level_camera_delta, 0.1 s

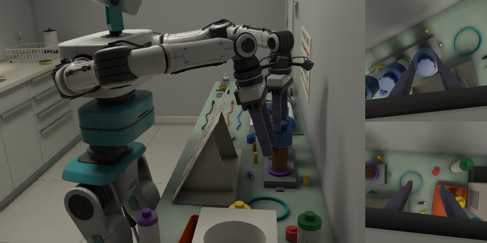R 190 407 932, 25 97 -8, -29 0 -96, 72. L 276 450 1187, 0 100 0, -47 0 -88, 57. Base. Camera 1444, -2 33 94, 100 7 0

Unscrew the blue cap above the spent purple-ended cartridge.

R500500500 L500500500500500500477 B500500500
